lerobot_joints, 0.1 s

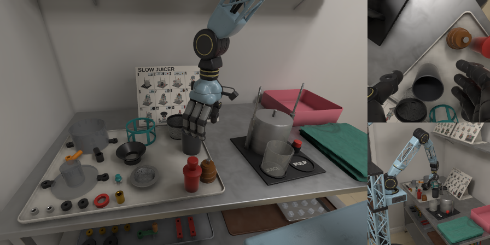R joints 17 34 32 119 -30 36 -89, 615 94 150, 0 0 -100, -58 82 0, 101, tips 0 -63 176, 30 61 178, 0 61 178, -30 61 178. Torso joints 582. Camera 83 333 500, 83 -24 -51, -28 -96 1
{"j1.pos": 16.7, "j2.pos": 33.5, "j3.pos": 32.4, "j4.pos": 118.6, "j5.pos": -30.4, "j6.pos": 36.3, "j7.pos": -88.8, "grip.pos": 66, "thumb_x.pos": 0.0, "thumb_y.pos": -63.0, "thumb_z.pos": 176.0, "index_x.pos": 30.3, "index_y.pos": 60.6, "index_z.pos": 178.1, "middle_x.pos": 0.0, "middle_y.pos": 61.4, "middle_z.pos": 178.3, "ring_x.pos": -30.3, "ring_y.pos": 60.7, "ring_z.pos": 177.9, "t1.pos": 581.5}

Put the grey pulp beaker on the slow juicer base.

{"j1.pos": 13.8, "j2.pos": 36.6, "j3.pos": 31.9, "j4.pos": 113.4, "j5.pos": -30.9, "j6.pos": 38.2, "j7.pos": -87.8, "grip.pos": 67, "thumb_x.pos": 0.0, "thumb_y.pos": -63.4, "thumb_z.pos": 176.0, "index_x.pos": 30.3, "index_y.pos": 61.0, "index_z.pos": 178.0, "middle_x.pos": 0.0, "middle_y.pos": 61.5, "middle_z.pos": 178.3, "ring_x.pos": -30.3, "ring_y.pos": 61.1, "ring_z.pos": 177.9, "t1.pos": 581.6}
